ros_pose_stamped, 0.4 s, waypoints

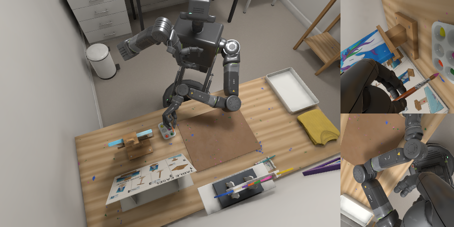R 337 74 460, -45 84 -30, 27 -19 -94, 72, tips 15 3 124, 24 90 126, 6 90 125, -10 41 66, -21 40 59. L 582 41 126, 72 51 -47, -55 83 7, 4, tips 15 -36 124, 24 -55 125, 6 -55 125, -10 -43 56, -22 -42 51. Base. Camera 955 176 1145, -40 -16 -90, -35 94 -1
right_pose: {position: {x: 0.3372, y: 0.0739, z: 0.4602}, orientation: {x: -0.766, y: -0.254, z: 0.102, w: 0.582}}
right_gripper: {position: 0.0725}
right_thumb: {thumb_x: 0.0150, thumb_y: 0.0028, thumb_z: 0.1244}
right_index: {index_x: 0.0240, index_y: 0.0901, index_z: 0.1259}
right_middle: {middle_x: 0.0062, middle_y: 0.0904, middle_z: 0.1254}
right_ring: {ring_x: -0.0099, ring_y: 0.0407, ring_z: 0.0660}
right_little: {little_x: -0.0212, little_y: 0.0396, little_z: 0.0593}
left_pose: {position: {x: 0.5818, y: 0.0413, z: 0.1263}, orientation: {x: -0.229, y: 0.827, z: 0.175, w: 0.483}}
left_gripper: {position: 0.0042}
left_thumb: {thumb_x: 0.0155, thumb_y: -0.0360, thumb_z: 0.1240}
left_index: {index_x: 0.0240, index_y: -0.0550, index_z: 0.1253}
left_middle: {middle_x: 0.0063, middle_y: -0.0553, middle_z: 0.1250}
left_ring: {ring_x: -0.0099, ring_y: -0.0430, ring_z: 0.0561}
left_little: {little_x: -0.0219, little_y: -0.0416, little_z: 0.0505}
base: {forward: 0.0000, left: 0.0000, turn_left: 0.000}

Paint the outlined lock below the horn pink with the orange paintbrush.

right_pose: {position: {x: 0.3377, y: 0.0730, z: 0.4599}, orientation: {x: -0.762, y: -0.253, z: 0.103, w: 0.587}}
right_gripper: {position: 0.0727}
right_thumb: {thumb_x: 0.0151, thumb_y: 0.0022, thumb_z: 0.1244}
right_index: {index_x: 0.0240, index_y: 0.0900, index_z: 0.1259}
right_middle: {middle_x: 0.0061, middle_y: 0.0906, middle_z: 0.1254}
right_little: {little_x: -0.0209, little_y: 0.0396, little_z: 0.0594}
left_pose: {position: {x: 0.5863, y: 0.0408, z: 0.0983}, orientation: {x: -0.299, y: 0.833, z: 0.162, w: 0.437}}
left_gripper: {position: 0.0000}
left_thumb: {thumb_x: 0.0161, thumb_y: -0.0455, thumb_z: 0.1209}
left_index: {index_x: 0.0233, index_y: -0.0521, index_z: 0.1243}
left_middle: {middle_x: 0.0060, middle_y: -0.0513, middle_z: 0.1233}
left_ring: {ring_x: -0.0100, ring_y: -0.0432, ring_z: 0.0561}
left_little: {little_x: -0.0216, little_y: -0.0416, little_z: 0.0504}
base: {forward: 0.0001, left: 0.0002, turn_left: 0.000}
